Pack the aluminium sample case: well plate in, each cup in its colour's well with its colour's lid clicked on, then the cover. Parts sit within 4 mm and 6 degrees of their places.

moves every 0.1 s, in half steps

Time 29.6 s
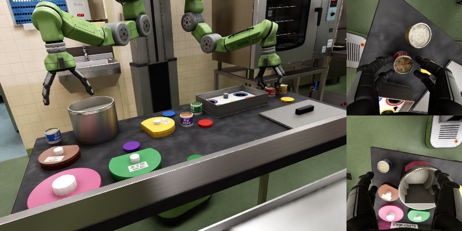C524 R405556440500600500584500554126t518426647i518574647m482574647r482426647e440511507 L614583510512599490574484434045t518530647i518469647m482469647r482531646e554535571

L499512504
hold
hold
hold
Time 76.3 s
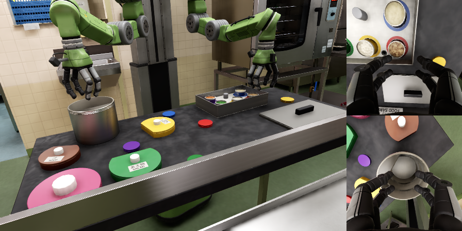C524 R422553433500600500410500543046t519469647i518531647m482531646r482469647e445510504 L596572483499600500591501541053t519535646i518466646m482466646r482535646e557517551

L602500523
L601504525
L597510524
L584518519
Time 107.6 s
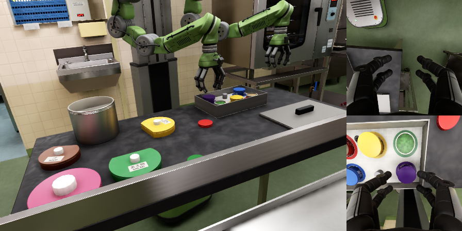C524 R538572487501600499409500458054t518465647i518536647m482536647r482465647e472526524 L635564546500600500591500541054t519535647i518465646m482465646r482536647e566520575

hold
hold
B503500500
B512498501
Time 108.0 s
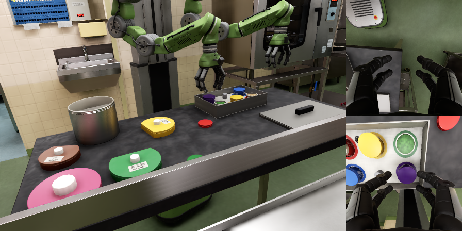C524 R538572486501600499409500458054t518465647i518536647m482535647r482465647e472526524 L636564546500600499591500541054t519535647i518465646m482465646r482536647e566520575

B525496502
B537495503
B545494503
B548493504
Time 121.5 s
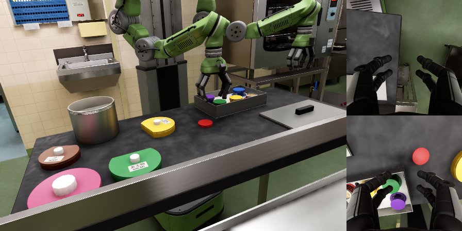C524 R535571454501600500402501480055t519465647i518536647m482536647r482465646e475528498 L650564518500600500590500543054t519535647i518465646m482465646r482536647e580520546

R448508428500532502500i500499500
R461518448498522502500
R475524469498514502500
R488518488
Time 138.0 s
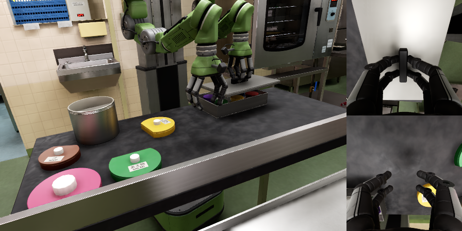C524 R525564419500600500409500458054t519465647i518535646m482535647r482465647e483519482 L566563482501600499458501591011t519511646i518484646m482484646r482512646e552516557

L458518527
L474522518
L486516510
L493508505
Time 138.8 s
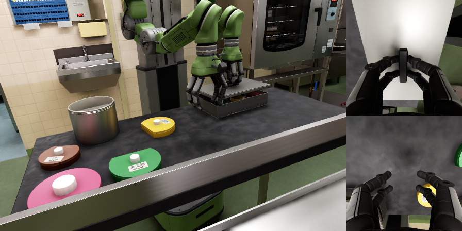C524 R525564419500600500409500458054t519465647i518535646m482535647r482465647e483519482 L560568486500600500458500591011t519511646i518484646m482484646r482512646e551517562

L501530504502502502500
L502532502
L500524502
L500518502
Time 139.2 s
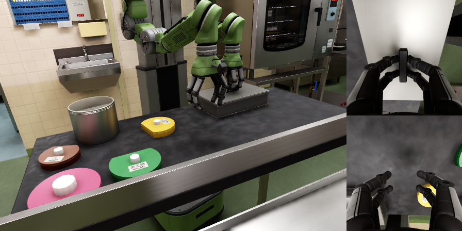C524 R525564419500600500409500458054t519465647i518535646m482535647r482465647e483519482 L560574487499600501459499591011t519511646i518484646m482484646r482512646e551520562

L498514502
L498508502498500500500
hold
L500500502
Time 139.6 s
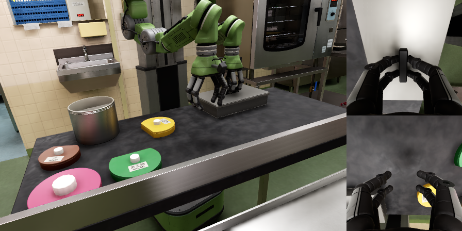C524 R525564419500600500409500458054t519465647i518535646m482535647r482465647e483519482 L560576487499600500459499591011t519511646i518484646m482484646r482512646e551521563

hold
Lt500481491i500528486m500527487r500474486
Lt500493498i500510497m500510497r500491497
Lt500501500i500499500m500499500r500501500
Lt500501500i500499500m500499500r500501500
Lt500501500i500499500m500499500r500501500
Lt500502500i500498500m500498500r500502500
Lt500507500i500495500m500495500r500506500
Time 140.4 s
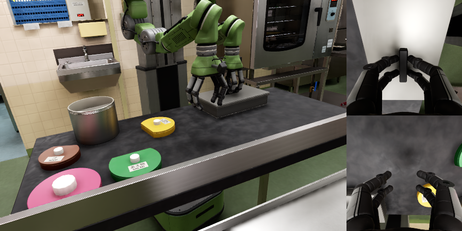C524 R525564419500600500409500458054t519465647i518535646m482535647r482465647e483519482 L560576487499600500459499591018t519515647i518481647m482481646r482515646e551521563

Lt500510499i500492500m500492500r500509500
Lt500507499i500495500m500494500r500507500
Lt500503500i500499500m500498500
L498496502i500502500m500502500
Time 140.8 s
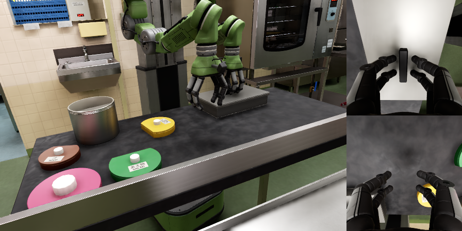C524 R525564419500600500409500458054t519465647i518535646m482535647r482465647e483519482 L560576487499600500459499591031t519523646i518475647m482475646r482523646e551521563

L498476502m500502500
L500452502t500504500i500498500m500498500r500504500e501492492
L500426502t500509500i500491500m500491500r500509500e503490486
L500412502t500514500i500486500m500486500r500514500e503486482
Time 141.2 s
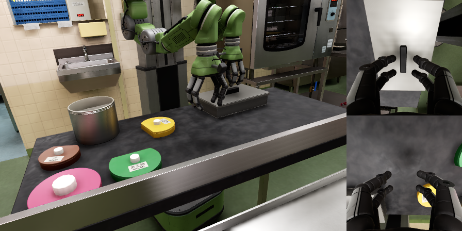C524 R525564419500600500409500458054t519465647i518535646m482535647r482465647e483519482 L560564487499600500459500591040t519529647i518472647m482472646r482528647e551519562

L500418500t500512500i500488500m500488500r500512500e504482480
L500440502t500507500e503490482
L498468502
hold
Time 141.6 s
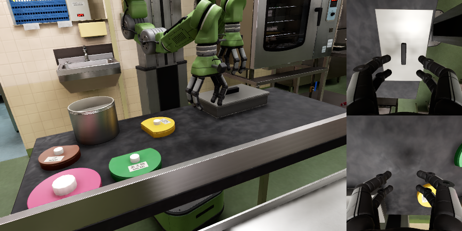C524 R525564419500600500409500458054t519465647i518535646m482535647r482465647e483519482 L560554486499600500459500591059t519538647i518463647m482463646r482537647e551517559

L500498502
hold
L500500502
hold
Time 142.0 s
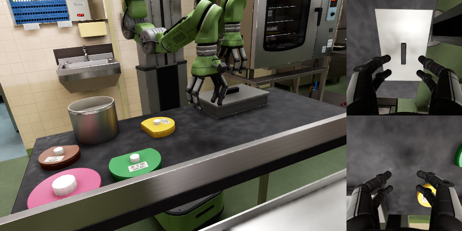C524 R525564419500600500409500458054t519465647i518535646m482535647r482465647e483519482 L560554486499600500459499591059t519538647i518463647m482462646r482538647e551517559

hold
hold
hold
hold
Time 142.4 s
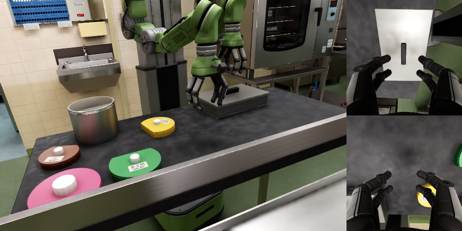C524 R525564419500600500409500458054t519465647i518535646m482535647r482465647e483519482 L560554486499600500459499591059t519538647i518463647m482462646r482538647e551517559

hold
hold
hold
hold
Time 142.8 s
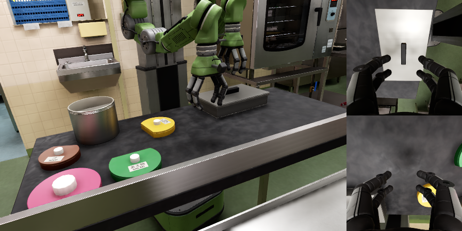C524 R525564419500600500409500458054t519465647i518535646m482535647r482465647e483519482 L560554486499600500459499591059t519538647i518463647m482462646r482538647e551517559

done
